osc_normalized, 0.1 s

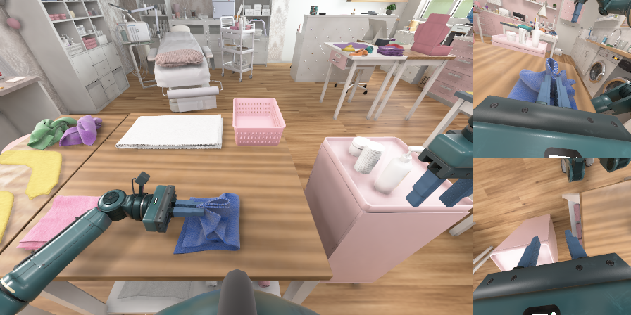R 321 -342 1011, 0 0 -100, 0 100 0, 50. L 399 95 866, 1 -100 -9, -100 -1 2, 8. Base. Head 0 40. Camera 114 0 1278, 77 0 -64, 0 -100 0

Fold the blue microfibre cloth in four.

[0.000, 0.000, 0.000, 0.000, 0.000, 0.000, 0.10, 0.000, 0.026, 0.009, 0.013, 0.000, 0.000, 0.92, 0.000, 0.000, 0.000, 0.000, 0.000]
